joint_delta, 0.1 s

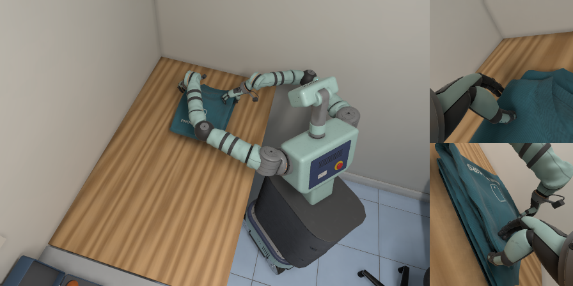R joints 106 31 -66 87 88 -65 37, 590 126 857, 14 7 -99, 46 88 13, 39, tips 13 15 104, 17 66 105, 4 67 105. L joints 98 59 -60 60 94 -83 73, 763 296 857, -3 -20 -98, -93 -35 10, 43, tips 13 -12 104, 18 -67 105, 3 -68 105. Torso joints 89. Base. Camera -257 792 2061, 46 -32 -83, -51 -86 5

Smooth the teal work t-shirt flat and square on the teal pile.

R501495500493501500497497t500500501i500498500m500499500 L497505499513499500508470t501479496i499514498m500508499 B500500500
